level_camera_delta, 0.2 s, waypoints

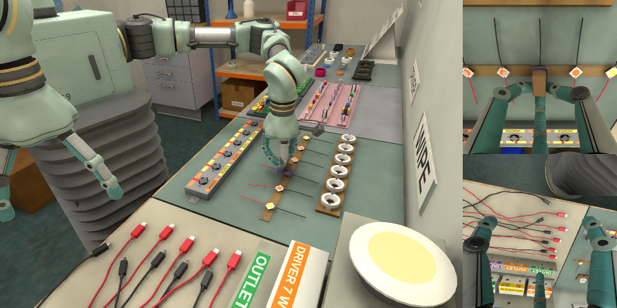R -261 247 309, 0 100 0, 73 0 69, 142, tips 0 -82 147, 71 41 147, -71 41 147. L 105 428 583, 0 100 0, 5 0 -100, 10, tips 0 16 146, 14 -10 146, -6 -2 142. Base. Camera 470, -3 56 83, 100 6 0

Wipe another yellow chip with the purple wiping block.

R500500500 L511501494500500500490t501479488i480523483m509504494 B500500500
